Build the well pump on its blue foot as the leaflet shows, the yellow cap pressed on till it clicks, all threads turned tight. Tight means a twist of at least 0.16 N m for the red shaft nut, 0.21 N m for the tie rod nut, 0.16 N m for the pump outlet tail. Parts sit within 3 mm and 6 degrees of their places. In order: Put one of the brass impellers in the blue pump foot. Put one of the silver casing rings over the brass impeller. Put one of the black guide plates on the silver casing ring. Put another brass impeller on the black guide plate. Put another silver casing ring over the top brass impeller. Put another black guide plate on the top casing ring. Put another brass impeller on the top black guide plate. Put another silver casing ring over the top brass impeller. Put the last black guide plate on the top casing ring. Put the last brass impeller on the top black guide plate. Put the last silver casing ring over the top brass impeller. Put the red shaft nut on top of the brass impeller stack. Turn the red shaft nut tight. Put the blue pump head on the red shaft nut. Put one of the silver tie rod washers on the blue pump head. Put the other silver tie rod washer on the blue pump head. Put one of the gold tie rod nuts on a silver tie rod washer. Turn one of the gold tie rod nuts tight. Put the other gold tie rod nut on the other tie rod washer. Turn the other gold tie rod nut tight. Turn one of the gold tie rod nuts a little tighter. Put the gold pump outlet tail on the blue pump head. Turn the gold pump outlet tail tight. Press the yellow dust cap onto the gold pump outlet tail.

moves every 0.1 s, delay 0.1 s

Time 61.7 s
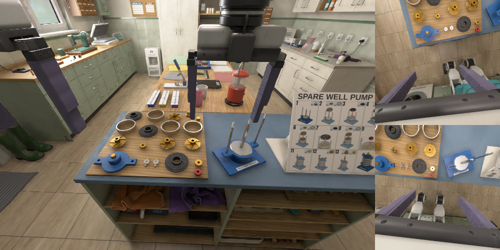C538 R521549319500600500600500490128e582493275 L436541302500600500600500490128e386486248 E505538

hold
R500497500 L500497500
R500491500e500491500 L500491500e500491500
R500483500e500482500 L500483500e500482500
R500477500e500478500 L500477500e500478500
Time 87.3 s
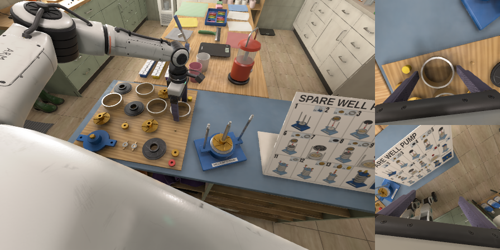C554 R620542259500600500561500421128e625509192 L494629364500600500471500404112e434533329 E523554

hold
hold
hold
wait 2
L500494500
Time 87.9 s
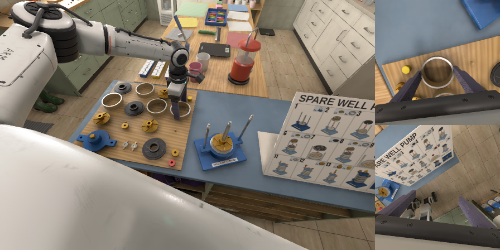C554 R620542259500600500561500421128e625509192 L494629364500600500471500404095e434533329 E523554

L500487500
L501473500
L502463497
L509460489e498478498
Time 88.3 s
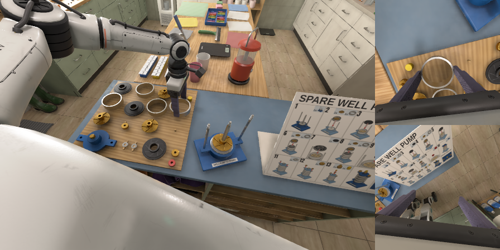C554 R620542259500600500561500421128e625509192 L494621363500600500471500404095e432530329 E523554

L516463479e502478498
L523466472e506480498
L525468469e510481498
L525467469
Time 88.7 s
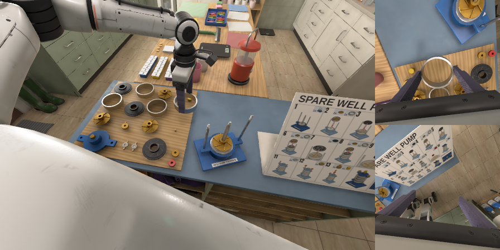C554 R620543259500600500561500421128e625509192 L501606354500600500471500404095e432521328 E523554

L524466470
L524465471
L523464471
L523465471e517479494
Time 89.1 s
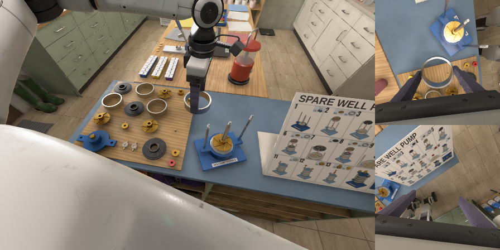C554 R620543259500600500561500421128e625509192 L512591340500600500471500404095e438513327 E523554

L525468469e519479493
L527473467e523484494
L529478465e525486493
L527486466e526489493
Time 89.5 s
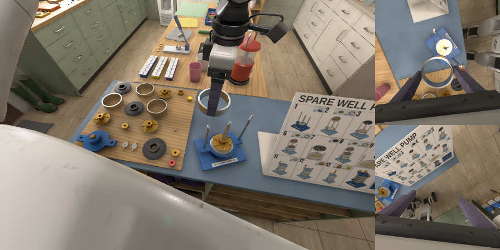C554 R620542259500600500561500421128e625509192 L523578326500600500471500404095e447505324 E523554

L524493470e524493494
L518497478e518496496
L511499487e511498497
L505500494
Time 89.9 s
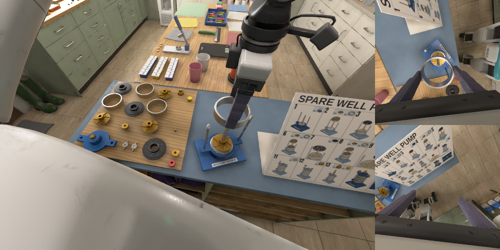C554 R620543259500600500561500421128e625509192 L532576314500600500471500404095e457502321 E523554

hold
hold
hold
L500505500
L500513500
